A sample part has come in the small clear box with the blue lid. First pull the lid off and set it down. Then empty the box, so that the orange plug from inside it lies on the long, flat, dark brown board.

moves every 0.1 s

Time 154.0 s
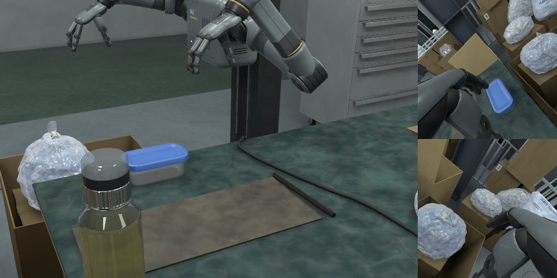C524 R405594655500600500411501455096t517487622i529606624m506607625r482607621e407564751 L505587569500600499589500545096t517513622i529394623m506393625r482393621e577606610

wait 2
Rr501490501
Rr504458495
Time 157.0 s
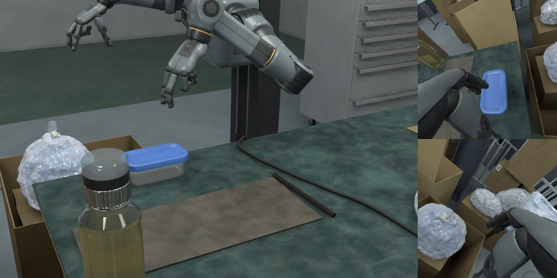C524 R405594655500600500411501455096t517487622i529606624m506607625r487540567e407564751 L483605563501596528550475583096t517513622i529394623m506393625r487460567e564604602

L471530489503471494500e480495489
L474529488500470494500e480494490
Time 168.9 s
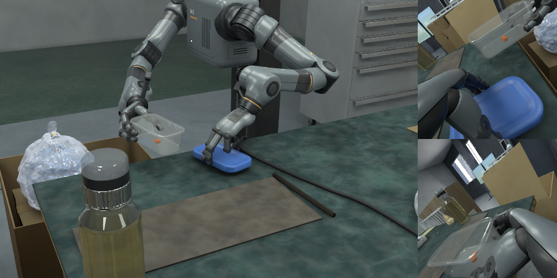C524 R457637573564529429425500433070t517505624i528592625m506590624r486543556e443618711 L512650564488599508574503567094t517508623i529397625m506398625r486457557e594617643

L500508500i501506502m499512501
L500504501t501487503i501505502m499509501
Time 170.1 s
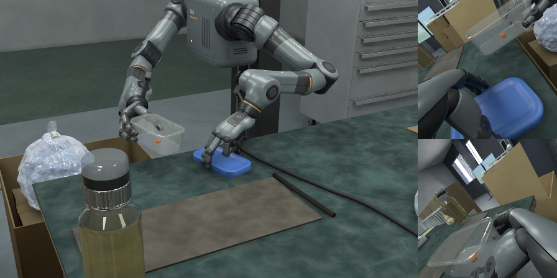C524 R457637573564529429425500433070t517505624i528592625m506590624r486543556e443618711 L512652564488599508574504567096t516513622i529395624m506394625r487458560e593618644

Li500499500r500501505
Lr500501504
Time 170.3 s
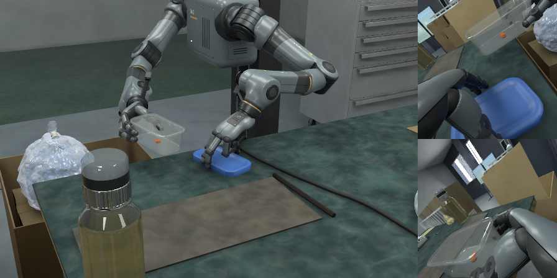C524 R457637573564529429425500433070t517505624i528592625m506590624r486543556e443618711 L512652564488599508574504567096t517514622i529394623m506394625r487458563e593618644

L500499500r500501503
L500494500r500501502
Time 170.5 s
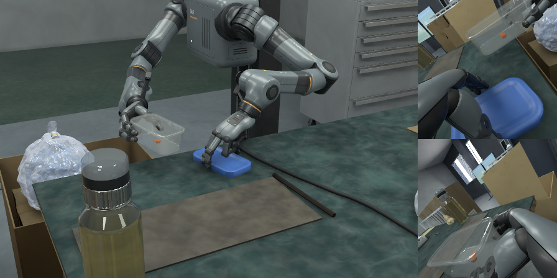C524 R457637573564529429425500433070t517505624i528592625m506590624r486543556e443618711 L512651564488599508574504567096t517513622i529395624m506393624r487459566e593618644

L500487500
L500474500
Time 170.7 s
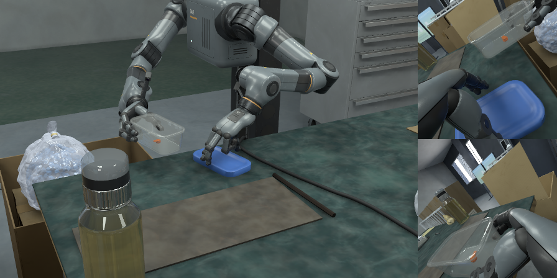C524 R457637573564529429425500433070t517505624i528592625m506590624r486543556e443618711 L512648564488599508574503567096t517513622i529395624m506393624r487460567e594617643

L500462501
L500452500
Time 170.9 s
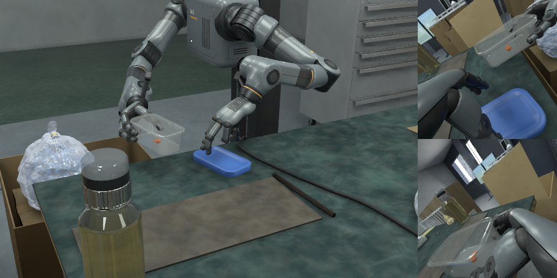C524 R457637573564529429425500433070t517505624i528592625m506590624r486543556e443618711 L512641564488599508574504567096t517513622i529395624m506393624r487460567e594616641

L497447500501500500500
L488449498
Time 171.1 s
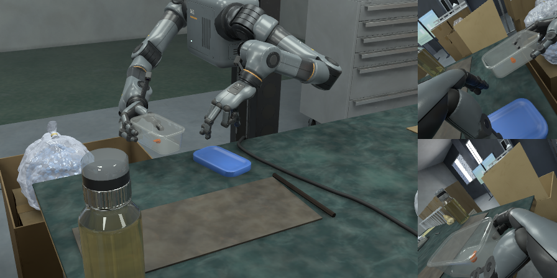C524 R457636573564529429425500433070t517505624i528592625m506590624r486543556e443618711 L511627564488599508574503567096t517513622i529395624m506393624r487460567e594613638

L477457496502501500500
L464470493e485482461
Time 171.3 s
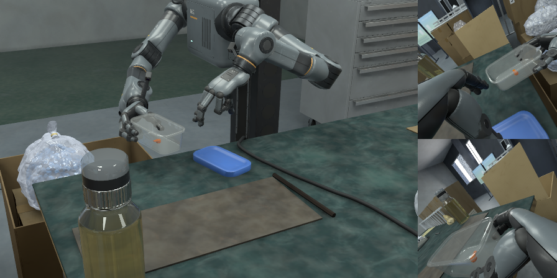C524 R457636573564529429425500433070t517505624i528592625m506590624r486543556e443618711 L505619563488599509574503567096t517513622i529395624m506393624r487460567e592610630

Re500501500 L454482491502500500500e480478458
L448492490502500500500
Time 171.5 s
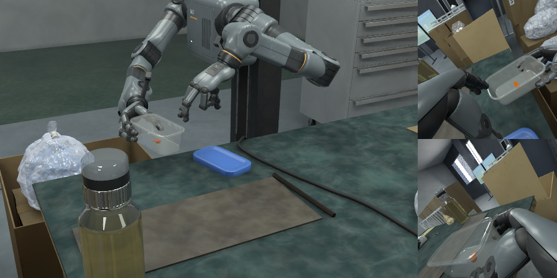C524 R457637573564529429425500433070t517505624i528592625m506590624r486543556e443618711 L495616561489599511574501567096t517513622i529395624m506393624r487460567e588605621

L446499490501500500500
L450503491501500500500
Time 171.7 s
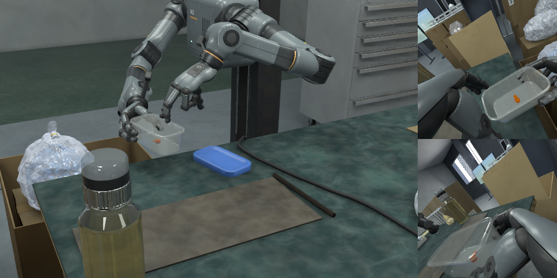C524 R457637573564529429425500433070t517505624i528592625m506590624r486543556e443618711 L486616559489599512575500567096t517513622i529395624m506393624r487460567e582600613

L459503492
L474502495
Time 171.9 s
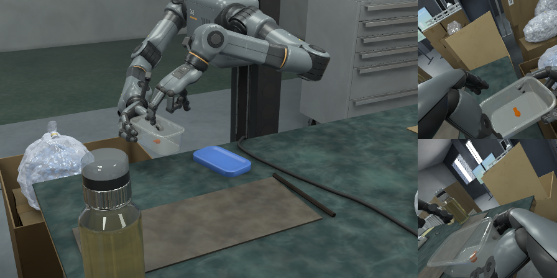C524 R457637573564529429425500433070t517505624i528592625m506590624r486543556e443618711 L477616557489599513575499567096t517513622i529395624m506393624r487460567e577596607

L488501498
L496501500
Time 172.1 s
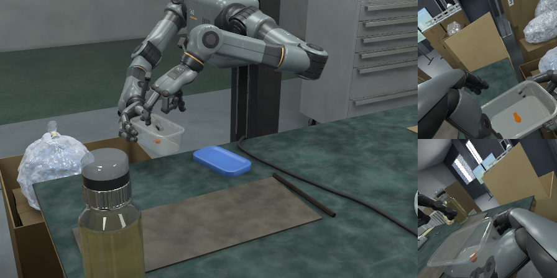C524 R457637573564529429425500433070t517505624i528592625m506590624r486543556e443618711 L473616556489599513574500567096t517513622i529395624m506393624r487460567e575595605

hold
hold
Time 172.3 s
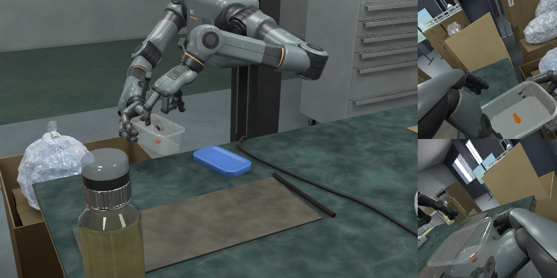C524 R458637573564529429425500433070t517505624i528592625m506590624r486543556e444618711 L473616556489599513574500567096t517513622i529395624m506393624r487460567e575595605

hold
L501506500
